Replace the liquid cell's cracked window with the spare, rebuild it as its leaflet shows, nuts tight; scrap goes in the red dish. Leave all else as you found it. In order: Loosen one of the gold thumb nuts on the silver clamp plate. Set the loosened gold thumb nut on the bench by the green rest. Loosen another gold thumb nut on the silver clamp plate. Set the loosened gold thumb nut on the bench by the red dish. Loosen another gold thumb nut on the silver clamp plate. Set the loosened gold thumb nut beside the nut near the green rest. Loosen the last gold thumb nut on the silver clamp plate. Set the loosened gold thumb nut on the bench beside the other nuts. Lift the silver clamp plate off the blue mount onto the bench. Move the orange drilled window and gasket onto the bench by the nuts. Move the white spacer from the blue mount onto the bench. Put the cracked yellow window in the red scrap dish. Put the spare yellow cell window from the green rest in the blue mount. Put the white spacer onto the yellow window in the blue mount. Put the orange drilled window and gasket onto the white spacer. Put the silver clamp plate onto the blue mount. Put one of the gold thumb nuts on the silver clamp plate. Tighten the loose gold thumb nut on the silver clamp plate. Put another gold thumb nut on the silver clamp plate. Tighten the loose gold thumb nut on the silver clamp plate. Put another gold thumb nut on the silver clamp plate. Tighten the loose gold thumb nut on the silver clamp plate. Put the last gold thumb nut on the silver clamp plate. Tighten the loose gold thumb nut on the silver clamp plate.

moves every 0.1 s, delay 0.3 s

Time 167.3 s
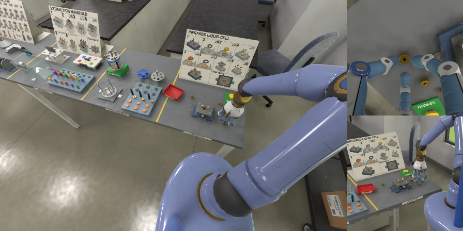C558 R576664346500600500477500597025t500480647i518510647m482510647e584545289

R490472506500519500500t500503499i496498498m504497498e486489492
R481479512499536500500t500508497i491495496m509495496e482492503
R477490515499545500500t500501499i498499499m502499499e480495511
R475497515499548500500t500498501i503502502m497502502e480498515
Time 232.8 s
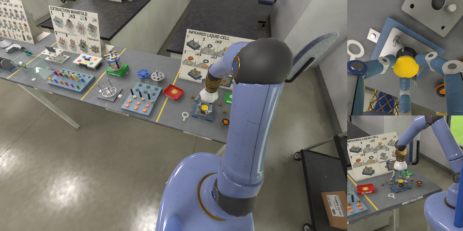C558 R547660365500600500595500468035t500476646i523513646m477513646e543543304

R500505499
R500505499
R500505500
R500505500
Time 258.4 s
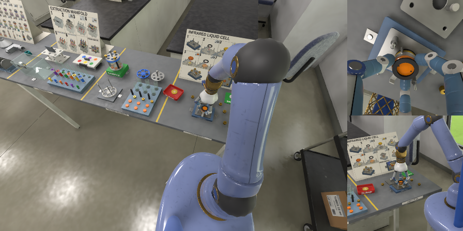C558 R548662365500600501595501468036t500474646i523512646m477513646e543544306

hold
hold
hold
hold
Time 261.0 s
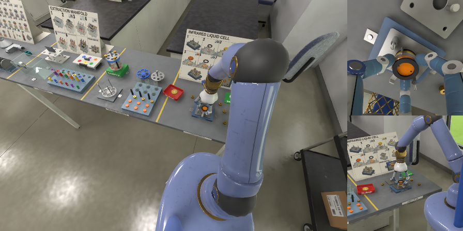C558 R548662365500600500595500468037t500474646i523513647m477514646e542544306

hold
R501500500
hold
R500501501
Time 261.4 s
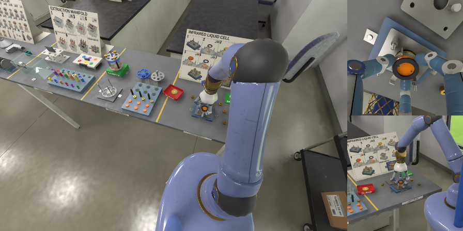C558 R548663365500600500595500469036t500474646i523512646m477514646e542544306

R500502501
R500502500
R501503500
R501504500
R500504500
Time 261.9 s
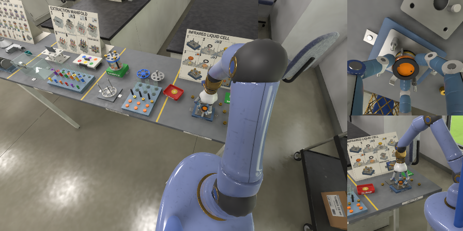C558 R548663365500600500595500468036t500474646i523512646m477514646e542545307

R500503500i491498497
hold
hold
R501501500
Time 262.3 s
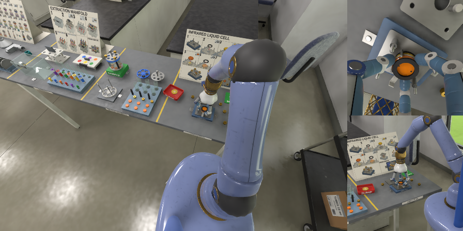C558 R548664365500600500595500468037t500474646i523512646m477513646e542545307

hold
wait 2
R500500499500500499500t500503499i496499499m504498499
Rt500501500i500500501m501500500
Rt500499500i501501500m499501500
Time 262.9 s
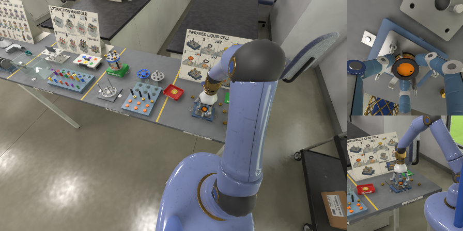C558 R548665365500600500595500468037t500474646i522513646m476513646e543546308

R501501500t500498500i501501500m498501500
Rt500498500i501501500m498501500
R500500500t500497500i502502500m498501500
Rt500496500i505504500m496503500
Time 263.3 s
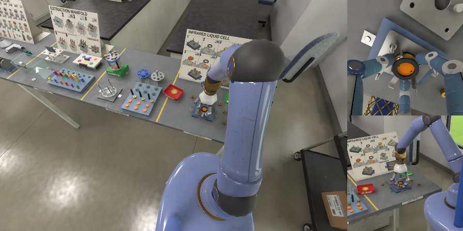C558 R548665365501600500595499468039t500473646i524513647m475514646e542545308

Rt500496500
Rm499502500
hold
R500498500t500499500
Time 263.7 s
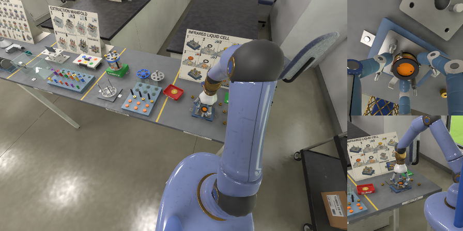C558 R548665365501600500595499468047t500469646i527515647m472515646e542546308

R500495500
R500487500
R500476500
R500476500
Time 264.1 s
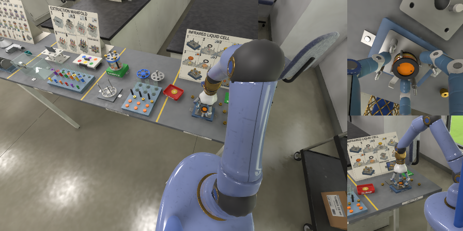C558 R548664365501600500595499468051t500467646i529517647m471517646e542545307

R500487500
hold
hold
hold
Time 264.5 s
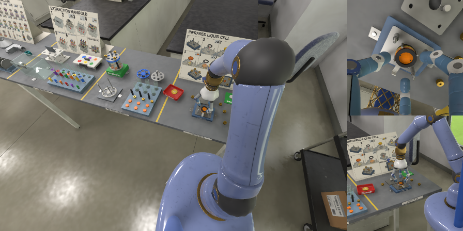C558 R548656365500600500595500468051t500467646i529517647m471517646e542542303

R502492511t500505500i494497499m504497500
R505486525t500511500i490494499m509495500
R508490538t500512500i489494500m510494500
R509498547t500511500i490494500m510494500
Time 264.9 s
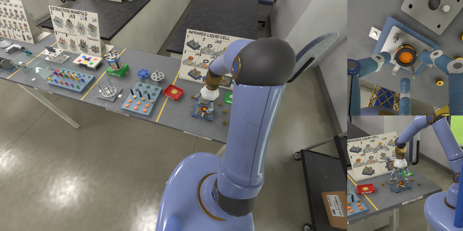C558 R548655366501600500595499468051t500467646i529517647m472517646e542542303

R508510546501500501500t500503499i497498499m503498499
R507520537t500507497i491495496m508495496
R504524521t500502500i498499500m502499500
R501523507t500504499i495497499m504498499
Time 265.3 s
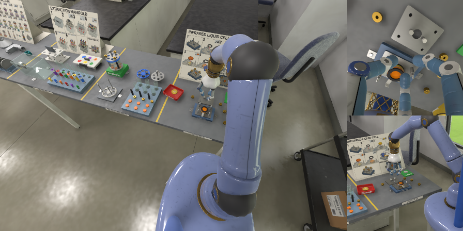C558 R551652383500600499595499468025t500480647i518510647m482510646e543549311

R500513500t500506498i492495497m508496497
R500504499t500498501i502501501m498501501
Rt500501500i498499499m502499499
Rt500496502i505503503m495502503
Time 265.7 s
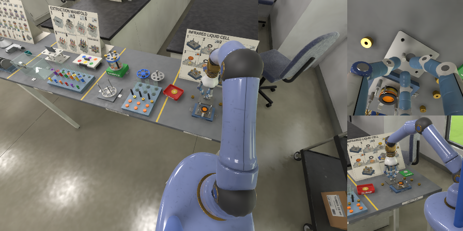C558 R553662391500600499595500468016t500484645i513508645m486508645e544558321

R500501500500501500500i503502502
R500509500
R499516499500501500500t500499501m499501501
R499516499
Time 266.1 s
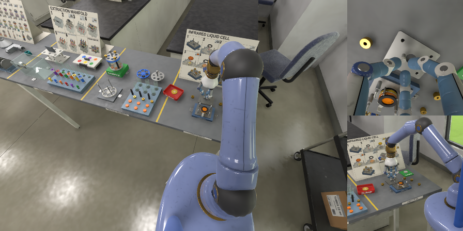C558 R553662391500600500595500468015t500484646i513507645m487508645e544559321

R500512499
R500508500
R500504500
R500502500
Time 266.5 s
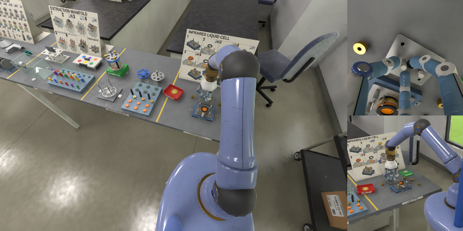C558 R553668390500600500594500467019t500482647i515509647m485509647e544561323

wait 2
Rt500505500i496497500m504498500
hold
Rt500505500m504498500
Rt500505500i496498500m504497500
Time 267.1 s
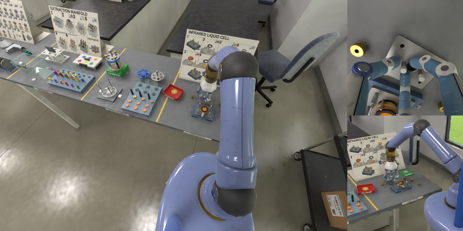C558 R553669391500600500594500467019t500483647i515509646m485509647e544562324

Rt500499500i496498500m504497500
Rt500499500i496498500m504497500
Ri496497500m505498500
Rt500502499i499500499m501500499
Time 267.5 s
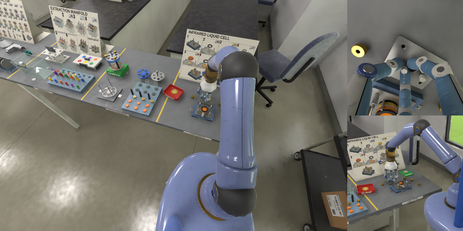C558 R552669391500600500594501467008t500488647i510506647m490506647e544562324

Rt500507497i493497496m507498496
Rt500512494i487494492m512494492
Rt500514493i484492490m516492490
Rm515491490
hold
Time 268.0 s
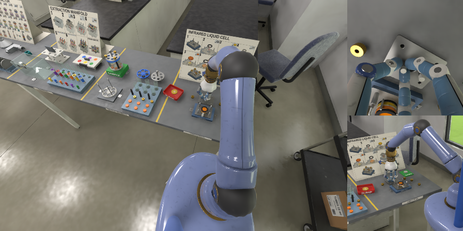C558 R553669391500600500594500467005t500487646i508504646m492504646e544562324

Rt500512494i486491490
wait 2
R501501500499500499500
R500500500499500498500
R500499500499500496500
R500497500498500495500
R500494500498500495500
R500491500499500495500
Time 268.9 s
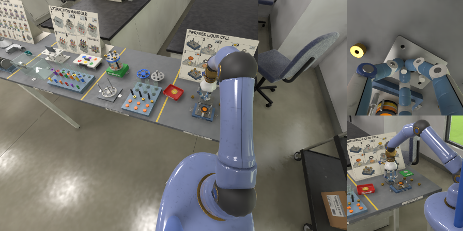C558 R552669391501600500594499467003t500489646i507504646m493504646e543562324

R500490500499500496500
R499488500
R500486500
R500485499
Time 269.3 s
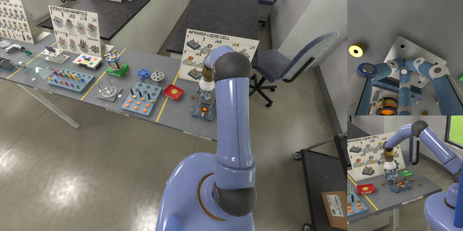C558 R553668391508600497594492467003t500489646i507504646m493504646e540562324

R500482500
R500477499
R499470496
R496468489
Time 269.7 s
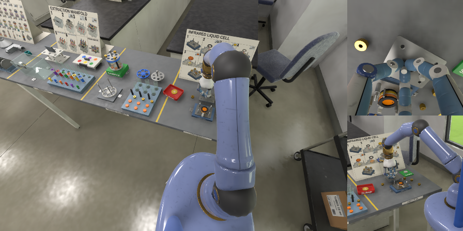C558 R552662391509600497594490467003t500489646i507504646m493504646e539560322

R492478475
R488491462
R487497458499499499500
R488499461
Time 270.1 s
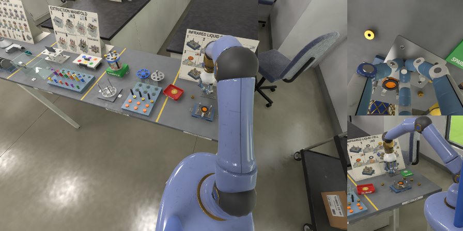C558 R552651388509600497594490467003t500489646i507504646m493504646e539554317

R491502470
R494504480
R497506490
R499507497
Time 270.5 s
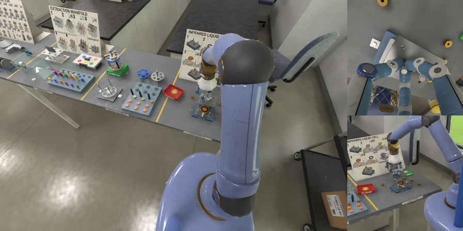C558 R546649372510599497594490468003t500489646i507504646m493504646e536544305

R500505500m514490490
hold
hold
hold
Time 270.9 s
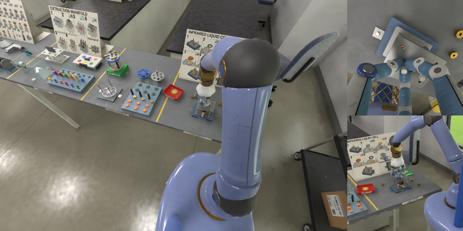C558 R545652366510599497594489468003t500489646i507504646m493504646e535542302

R500500499501500502500
R500502499502500505500
R501502500502500505500
R500503500
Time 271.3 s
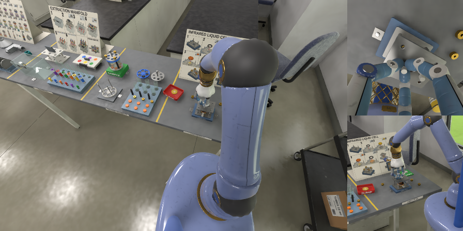C558 R545652366510599497594490468003t500489646i507504646m493504646e535543303

R500503500501500501500
R500503499
R500503499
R500504500
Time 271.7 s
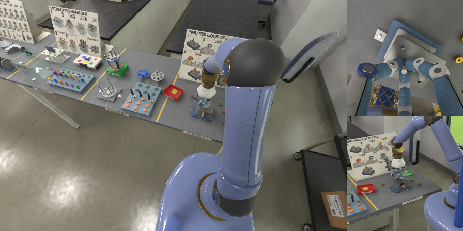C558 R544654366504600499595496468003t500489646i507504646m493504646e538542303

R500505500
R500504500
R500504500
R500503500
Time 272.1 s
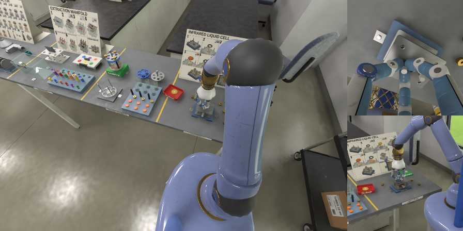C558 R545656366504600499595496468003t500489646i507504646m493504646e538543303

R500503500
R500503499e504501502
hold
hold
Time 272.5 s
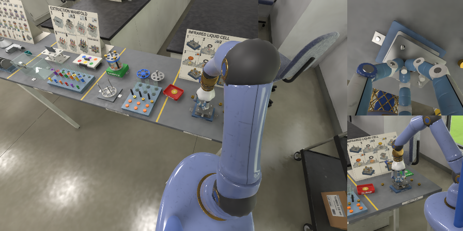C558 R544659366504600499595496468003t500489646i507504646m493504646e538544305

hold
R500501500t500506497i493495495m507495495
Rt500499500i499500500m500499500
Ri501500500m499500500
Rt500498500i501501500m499501500
Rt500498500i502501500m498501500
Rt500497500i502501500m498501500
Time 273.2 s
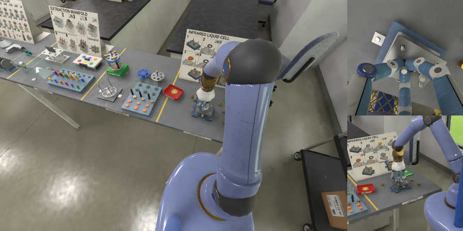C558 R544659366504600500595496468004t500488646i508504646m492504646e539544305

Rt500492501i508505500m492505500
Rt500491501i509505500m491506500
Rt500491501i508505500m491506500
Rt500492502i503502501m497502501
R500499500500500501500i500500501m500500501
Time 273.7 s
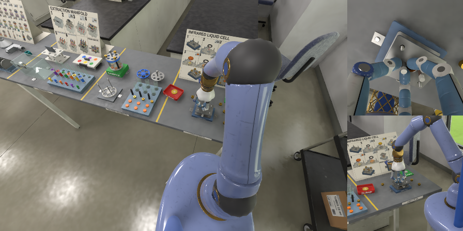C558 R544659366504600499595496468014t500484645i512507646m487507646e539544305

R500496500500500503500t500495502
R500489500501500503500t500500501
R501479500501500502500t500507498i493496497m507496497
R500479500t500513495i487493493m513493493
